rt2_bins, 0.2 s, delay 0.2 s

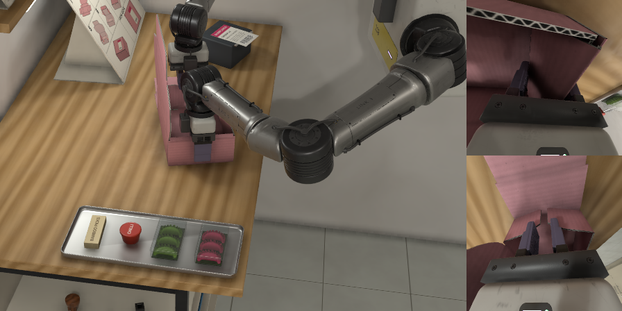R 565 -64 76, 1 0 -100, -99 -10 -1, 24. L 546 167 33, 0 8 -100, -9 99 8, 50. Base. Camera 664 1615 1123, -11 -79 -60, -99 10 5

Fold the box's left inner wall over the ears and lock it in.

0 128 128 128 128 128 128 186 128 126 123 121 128 128 119 128 128 128
